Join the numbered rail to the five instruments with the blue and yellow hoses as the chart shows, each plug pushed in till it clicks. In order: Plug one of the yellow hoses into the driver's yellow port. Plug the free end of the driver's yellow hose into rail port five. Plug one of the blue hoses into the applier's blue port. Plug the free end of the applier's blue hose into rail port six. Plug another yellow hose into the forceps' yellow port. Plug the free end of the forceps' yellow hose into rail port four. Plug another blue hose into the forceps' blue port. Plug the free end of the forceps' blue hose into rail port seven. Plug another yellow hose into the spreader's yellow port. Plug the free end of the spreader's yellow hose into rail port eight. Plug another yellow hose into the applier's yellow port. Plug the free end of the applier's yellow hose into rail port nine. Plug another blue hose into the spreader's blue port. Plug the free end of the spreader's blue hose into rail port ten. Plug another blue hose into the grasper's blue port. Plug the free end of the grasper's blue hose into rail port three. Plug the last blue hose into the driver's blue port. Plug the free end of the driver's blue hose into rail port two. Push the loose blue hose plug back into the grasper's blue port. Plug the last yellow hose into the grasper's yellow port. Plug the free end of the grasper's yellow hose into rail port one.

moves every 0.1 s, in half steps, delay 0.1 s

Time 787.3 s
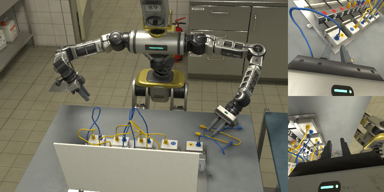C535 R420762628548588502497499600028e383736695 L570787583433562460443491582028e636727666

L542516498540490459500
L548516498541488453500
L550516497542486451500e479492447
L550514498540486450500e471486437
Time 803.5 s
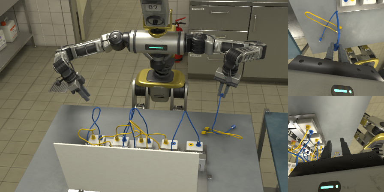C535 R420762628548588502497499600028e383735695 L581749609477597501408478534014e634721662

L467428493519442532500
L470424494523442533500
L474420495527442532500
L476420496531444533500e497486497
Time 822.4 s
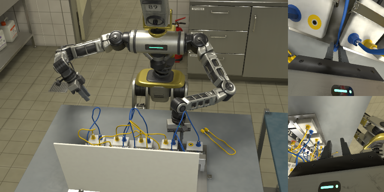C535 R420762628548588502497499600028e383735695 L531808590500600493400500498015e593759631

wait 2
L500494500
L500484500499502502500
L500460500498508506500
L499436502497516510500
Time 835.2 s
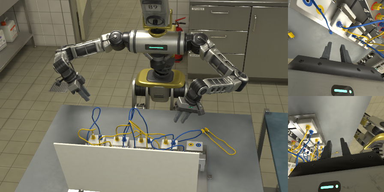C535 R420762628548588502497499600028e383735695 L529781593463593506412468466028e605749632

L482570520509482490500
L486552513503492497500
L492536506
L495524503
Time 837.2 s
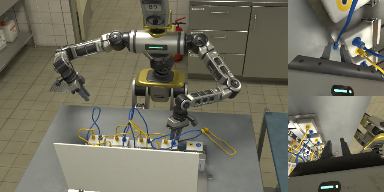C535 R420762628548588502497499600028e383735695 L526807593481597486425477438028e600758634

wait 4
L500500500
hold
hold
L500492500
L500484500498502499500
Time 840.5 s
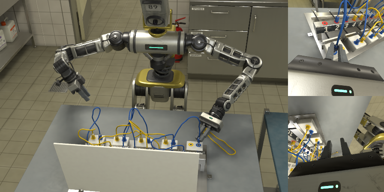C535 R420762628548588502497499600028e383735695 L553790575439545434427500568013e632742662

hold
L501502498
L501504498498500501500
L498508499
L500510500
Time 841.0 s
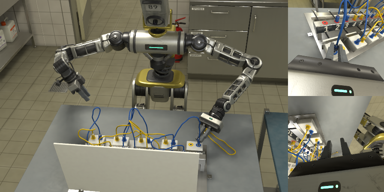C535 R420762628548588502497499600028e383735695 L553791574439544434427500568013e631742662

L500510500
L500510500
L500510500
L500514500500500500500
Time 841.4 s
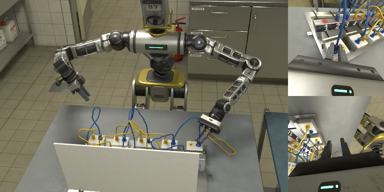C535 R420762628548588502497499600028e383735695 L553793574439543434427500568013e631744662

L500516500
L502520501
L502522501
L502526501
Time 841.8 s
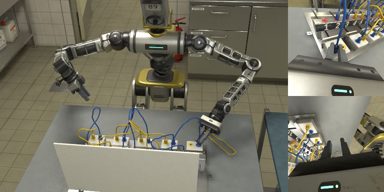C535 R420762629548588502497500600028e383735695 L553794575438541433427501568013e631745662

L502528501
L501532502
L501534502
L501502498502500499500
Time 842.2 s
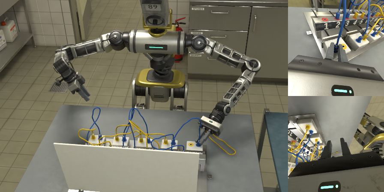C535 R420762629548588502497500600028e383735695 L553795575438540433427501568013e630746662

hold
R501500498 L500502500502500499500
hold
hold
hold
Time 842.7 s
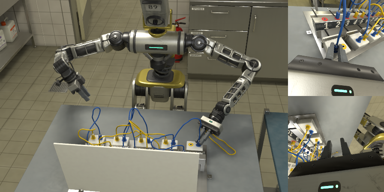C535 R420762628548588502497499600028e383735695 L553795574438542434427500568013e631745662

L502506501502500499500
L502510501
hold
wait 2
L502508501502500499515
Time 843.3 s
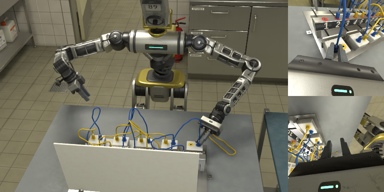C535 R420762628548588502497499600028e383735695 L553795574438542434427500568013e631745662

hold
hold
hold
L499498502
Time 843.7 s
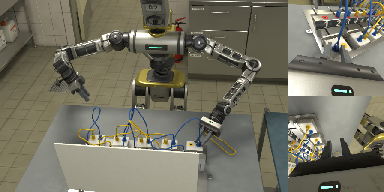C535 R420762628548588502497499600028e383735695 L553796575438543434427500568028e631745661

L506494508
L514488516
L522474526
L526460536
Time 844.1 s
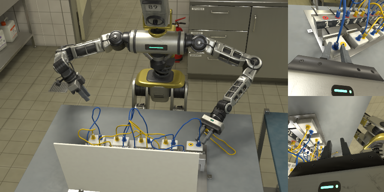C535 R420762628548588502497499600028e383735695 L556793578438543434427500568028e633741665

L523452539508498500500
L519450540518494501497
L513460538530492504500
L507476537542490507500
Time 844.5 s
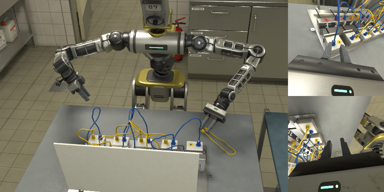C535 R420762628548588502497499600028e383735695 L561783587441551438424490564025e637728671

L503486536552486507500
L503494538560482507500
L505496538561478503500
L506496539560476501500
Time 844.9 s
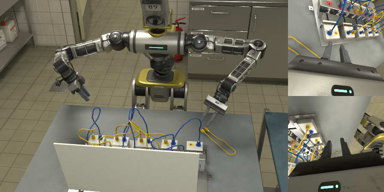C535 R420762628548588502497499600028e383735695 L562780595445571457418463543025e638725672

L507500537558472499500
L510506534557470494500
L514512526556468490500
L516520525555468487500e485526461
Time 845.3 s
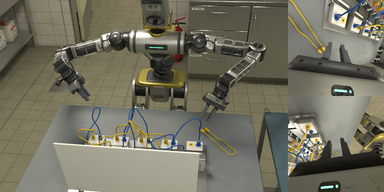C535 R420762628548588502497499600028e383735695 L564781602455587480411455504025e636729667

L519526521553466485500e482526458
L520530518550464482500e480528458
L520532518549462478500
L520530518546464475500
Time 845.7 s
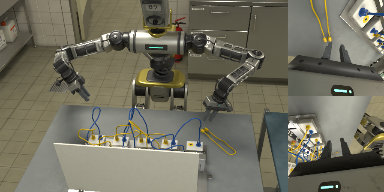C535 R420762628548588502497499600028e383736695 L568788607470595506410474464025e632735658

L520530518539468477500
L518532517532474479500
L513530514520482487500
L508528510510490492500
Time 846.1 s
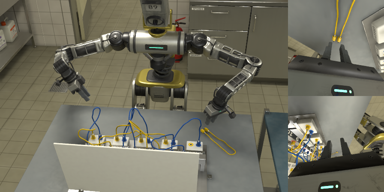C535 R420762628548588502497499600028e383735695 L572794610480595525418498443025e628739653

L502524507
L499520504502500499500
L498512501
L498508501
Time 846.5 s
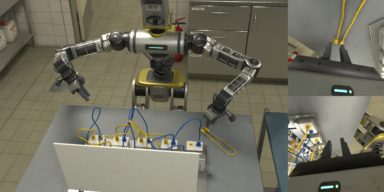C535 R420762628548588502497499600028e383736695 L572799611482595527419501442025e627740653

hold
hold
hold
L495512513498498499500
L489524526496498499500
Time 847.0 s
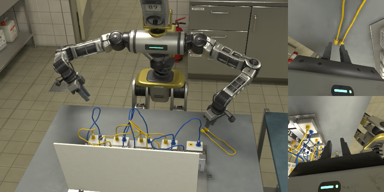C535 R420762628548588502497499600028e383736695 L572799612482595526419500442025e628740653

L490528524496498499500
L492526516
L496522509
L499518502
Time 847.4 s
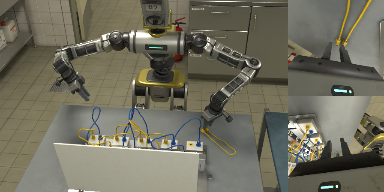C535 R420762628548588502497499600028e383736695 L570805617482595524419500441025e629741655

L499512498
L495506497
L491504494
L488504491
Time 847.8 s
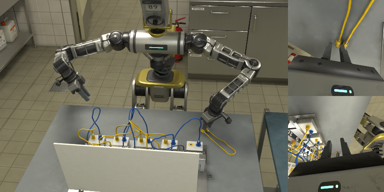C535 R420762628548588502497499600028e383735695 L569807616482595524419500441025e628742654

L492504492
L499504496
L505508497
L509512496
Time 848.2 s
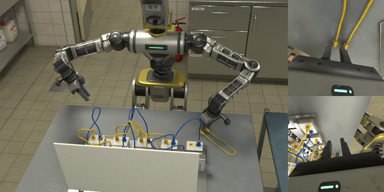C535 R420762628548588502497499600028e383736695 L568808615482595524419500441025e627743653

L510512494
L508508494500500500474
L503504497
hold
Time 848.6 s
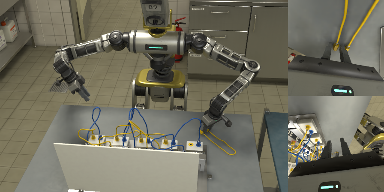C535 R420762628548588502497499600028e383735695 L570809614482595525419500441017e627744653

hold
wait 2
L501496498
L501484498
L497460497
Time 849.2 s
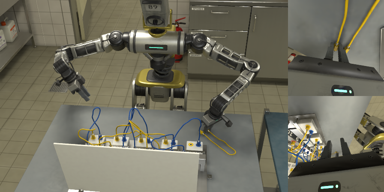C535 R420762628548588502497499600028e383736695 L570809614482595524419500441015e627743654

L490440497498500499500
L481426495496502499500
L473424493493506502500
L461440490483512510500
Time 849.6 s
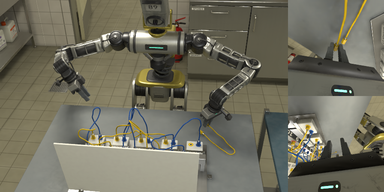C535 R420762628548588502497499600028e383736695 L567795613482596522419498442015e627740652

L454460488469518515500
L451484483456526518500
L450500479447532519500
L452508471444534518500
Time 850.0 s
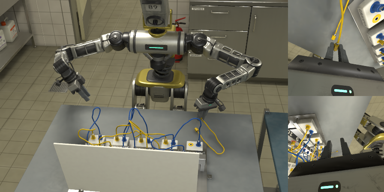C535 R420762628548588502497499600028e383736695 L557788610473596500412476460015e629739654

L460510463441532514500
L470510455438532509500
L478506451437530504500
L485502445437526502500
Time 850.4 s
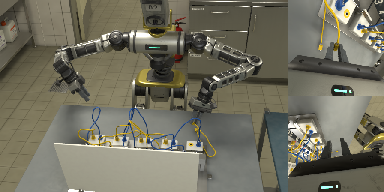C535 R420762628548588502497499600028e383736695 L549790601461586466409458498015e631739659

L491498440436524498500e503502511
L493496438434522493500
L494494443435518489500
L496496460453512492500
